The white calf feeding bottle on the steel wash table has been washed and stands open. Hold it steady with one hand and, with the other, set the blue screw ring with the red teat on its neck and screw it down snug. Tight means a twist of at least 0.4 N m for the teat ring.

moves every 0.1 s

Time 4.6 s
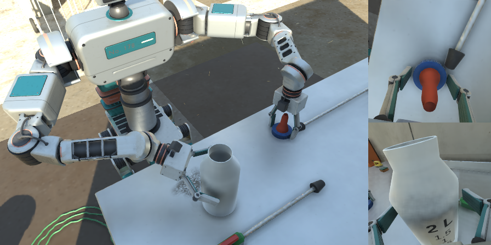C544 R521665361590534473472500404143e378641382 L587692436500600500565500424086e584625520

hold
hold
hold
L500498500
R500499500500500500494 L500491500
R500498500 L500482500500498500500
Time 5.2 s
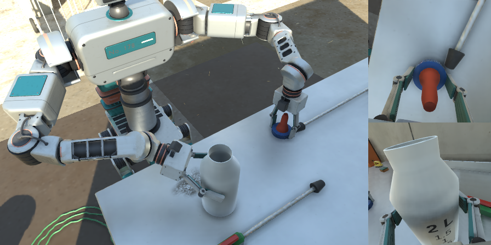C544 R521665361590534473472501404109e378641382 L587692436500600500565500424074e584625520

R500496500 L499470500500491500500
R500494500 L498462499500481500500
R500493501 L494457496500469500500
R500493502 L490456493501459500500
R500494503 L485458490501452500500
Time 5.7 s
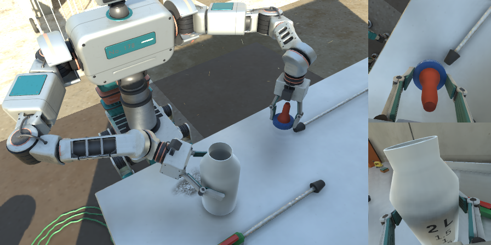C544 R521663361590534473472501404109e378639382 L586678435500600499582500442074e584619519

R500495505500499500500 L482459488500450500500
R500495507500498500500 L479461487500449500500
R500496509500497500500 L477462485500449500500e492490479
R500498510500497500500 L476463484500449500500e491491477
R500499511500497500500 L475464483500449500500
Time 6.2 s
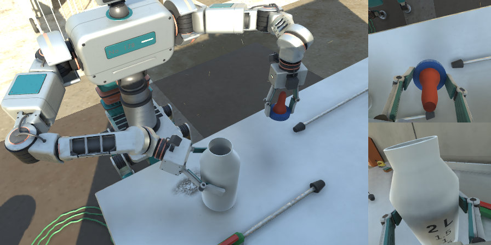C544 R521661364591534476474501403109e377638381 L577660429500600500598500519074e581614512

R500499513500496500500 L475464484500450500500e489483476
R500499515500496500500 L475464484500449500500e488478478
R500499516500495500500 L475464484500449500500e487473479
R501499518500495500500 L475464484500449500500e485470479
R501500519500495500500 L475464483500450500500e484473481
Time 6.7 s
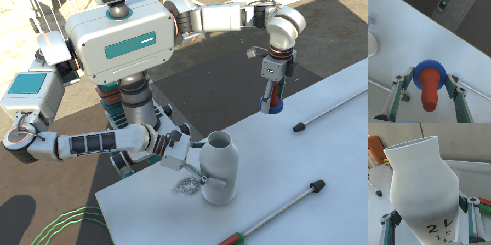C544 R521661370592534481480500402109e377637381 L566645423500600500560500580074e575605503

R501500521500495500500 L475464483500450500500e482472481
R500500522500494500500 L475464484500449500500e481474481
R500499522500494500500 L475464484500449500500e479472481
R501499522500494500500 L474466483500449500500e477473480
R501499522500494500500 L473467482500449500500e475474480
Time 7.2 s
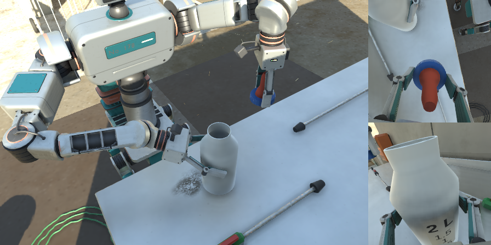C544 R522661379593534489488500401109e377636381 L556630416500600500490500600074e567593494

R501500522500494500500 L470470480499449500500e474479477
R500500522500494500500 L467475479499449500500e472479477
R501500522500494500500 L465481477499449500500
R501499522500494500500 L463487476500449500500e469487474
R500500523500494500500 L462494475500449500500e470496473
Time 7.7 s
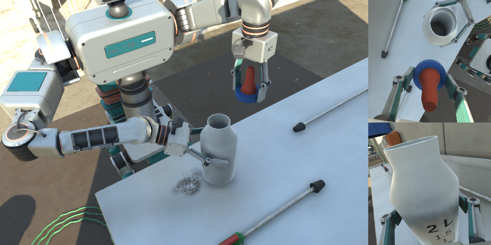C544 R523661387594534496495500400109e377634381 L543620408500600500431500572074e555585484

R501501522500494500500 L462500474500449500500e471501474
R501499522500494500500 L462504474499449500500e472502475
R501498522500494500500 L462505476499451500500e471502475
R500499519 L467505479499457500500
R500501515500496500500 L474506482499465500500
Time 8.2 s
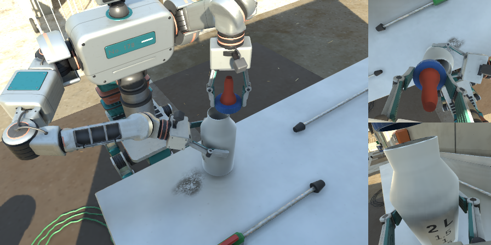C544 R523661397594534504504500400109e378633381 L526621397500600500400500501074e542585474

L484503489499478500500
R500499505 L492501495
L497500499500496500500
hold
hold
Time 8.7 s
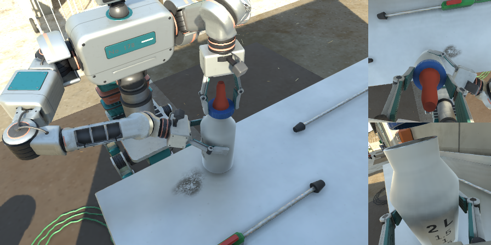C544 R523661399594534506506500400109e379633381 L521622394500600500402500482074e538586471

hold
L498501505
L496503510
L496506514
L496507515
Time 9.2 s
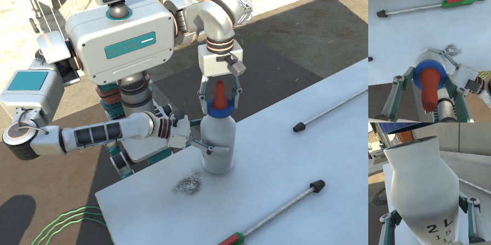C544 R523661399594534506506500400109e379633381 L521622396501600500402501482074e542587473

L497508511
L498509506
L499511502
L499511500
L500507500
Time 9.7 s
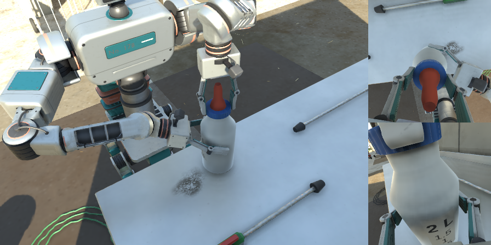C544 R523661399594534506506500400109e379633381 L520626399501600500402501482074e546590474

L500503500
hold
hold
hold
L500504500
L500508500500502500500
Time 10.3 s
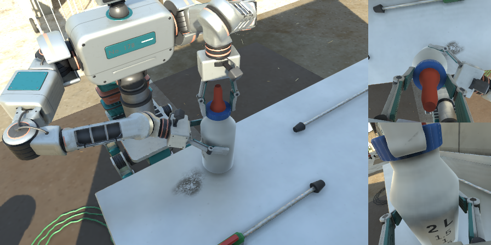C544 R523661399594534506506500400109e379633381 L520628399501600500402501482074e546591474

L500508500500514500500
L500505500500530501500
L500502501500548500500
L500501501500560500500
L500502501500567500500
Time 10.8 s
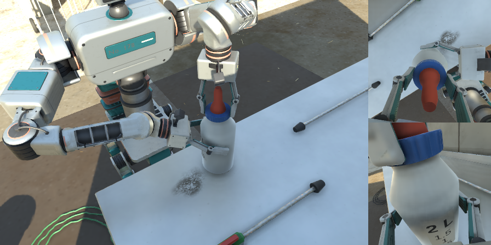C544 R523661399594534506506500400108e379633381 L520630400500600500407500537074e547590475

L500502500500571500500
L499502500501572500500
L499501500501572500500e498494502
L499502500501572500500
L499503500501572501500
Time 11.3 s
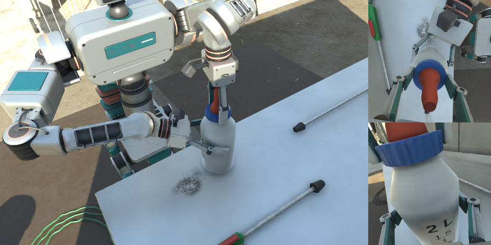C544 R523661399594534506506501400108e379633381 L520630399501600500484500599074e546586476

L500502501501572501500
L499502501500572501500
L499502501500573500500
L500503500501573500500
L500503500501572500500
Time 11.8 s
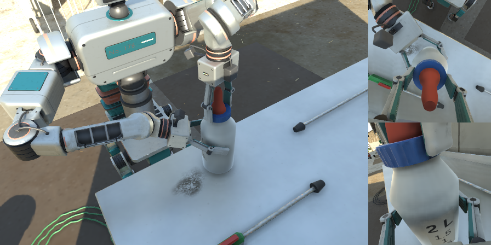C544 R523661399594534506506500400108e379633381 L520630399500600500571500571074e546583478

L499502500501572500500
L500502501500572500500
L499502501500572500500
L499503500500572501500
L500503500501572501500
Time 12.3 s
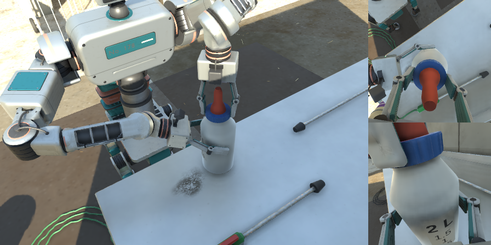C544 R523661399594534506506500400108e379633380 L520630399501600500594499465074e544580479

L499502500501570501500
L499502501500566500500
L499502501500558501500
L500503501500550501500
L500503500501540501500
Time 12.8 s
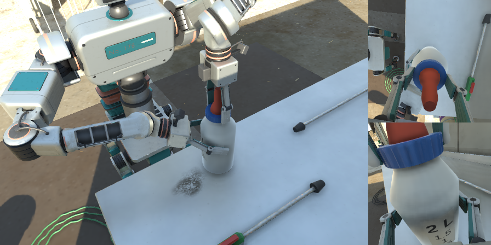C544 R523661399594534505505500400108e379634381 L520630399500600499536499407074e544578480

R500499501 L499503501501531500500
L499502501501521500500
hold
hold
hold
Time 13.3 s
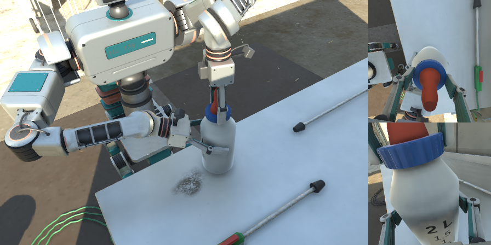C544 R523661399594534504504500400108e379635381 L520630399500600499515499401074e544577480

hold
L499503501501502500517
hold
hold
hold
L500497500500501500512
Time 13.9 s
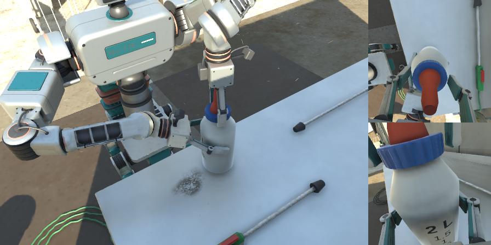C544 R523661399594534506507500400108e379633380 L520631399501600500514500401092e544578479

L500485500
L500469500
L500449500
L501435502
L508432513
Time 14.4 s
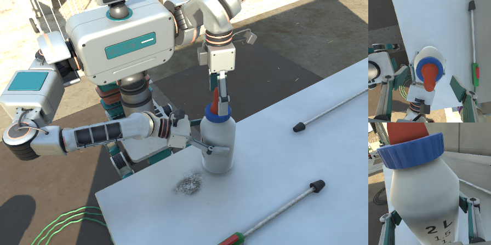C544 R523661399594534506506500400108e379633380 L520617399500600500513500401104e537571480

R500500498500501500500 L517439527
R500500488500504500500 L528455544
R500500474500507501500 L536471555e538482549
R499500456500512500500 L535483554e541489549
R498499442500515500500 L529490545e533494542
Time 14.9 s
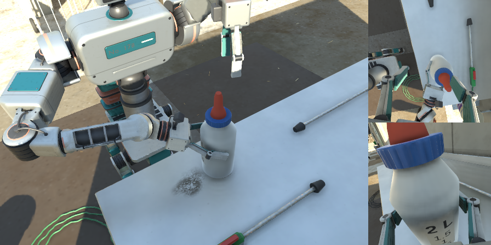C544 R523661392594534500500500400108e378634381 L531598416500600499513499401104e544561495

R497500434500518500500 L518495528
R496499432500518500500 L508498514
R497500440500517500500
R497501450500514500500
R498506465500510500500
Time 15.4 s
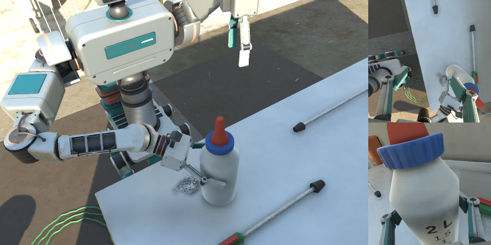C544 R522661369592535480478501402108e377638381 L536597423500600500513500401104e549560502

R499509478
R500511489 L500500500
R500509495
R500505499
R500503501500500500535
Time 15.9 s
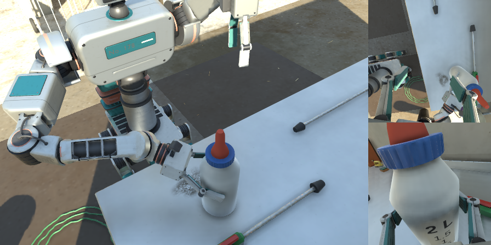C544 R521665361590534474472501404108e378640382 L536597423501600500513500401104e549560501

R500501501
hold
hold
R500501500
hold
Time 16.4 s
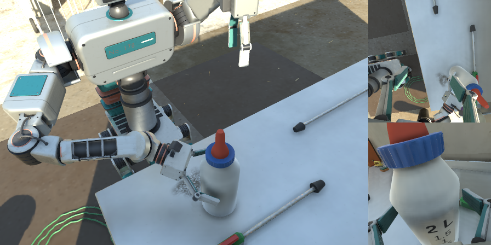C544 R521665361590534474472501404143e378641382 L536597423501600500513500401104e549560501

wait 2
R489496503
R477491506
R460485510
R449480514
R443478516
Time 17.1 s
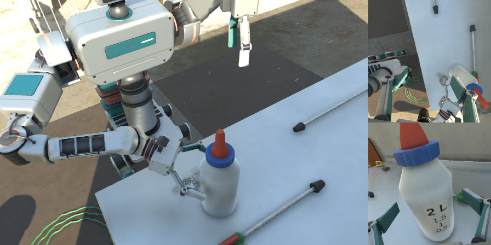C544 R510661364590534473471501404143e367639381 L536597423500600500513500401104e549560501

R442477517
R449480515
R458484512
R474490507
hold
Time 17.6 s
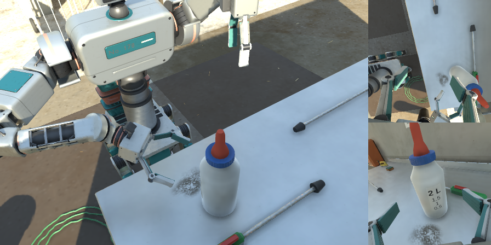C544 R491653370590534473471501404143e347634384 L536597423500600500513500401104e549560501

hold
hold
hold
hold
R500500500
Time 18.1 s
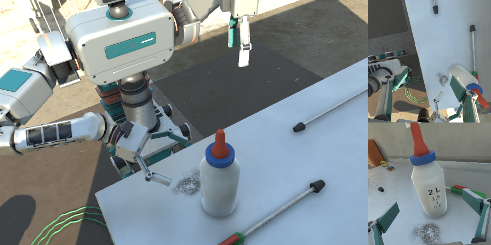C544 R490653370590534474472501404143e346634384 L536597423501600500513500401104e549560501

hold
hold
hold
hold
hold
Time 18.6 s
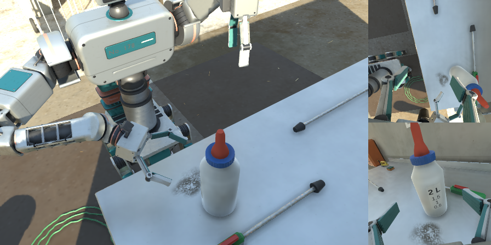C544 R490653370590534474472501404143e346634384 L536597423501600500513500401104e549560501

done
